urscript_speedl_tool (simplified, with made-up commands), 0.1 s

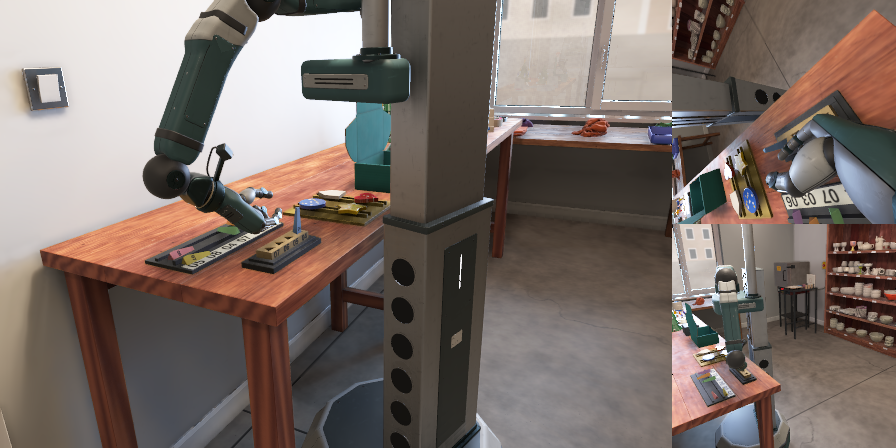R -137 283 978, 43 4 90, 46 85 -26, 12, tips 15 28 124, 15 66 125, 6 44 74. Base. Camera 384, -1 32 95, 100 3 0

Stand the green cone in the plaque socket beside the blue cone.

speedl(in_tool([-0.075, -0.031, 0.001, -0.21, 1.05, 1.04]), a=5)
rq_move(224)
set_thumb([0.000, 0.000, 0.000])
set_index([0.000, 0.000, 0.000])
set_middle([0.000, 0.000, 0.000])
set_base([0.000, 0.000, 0.00])
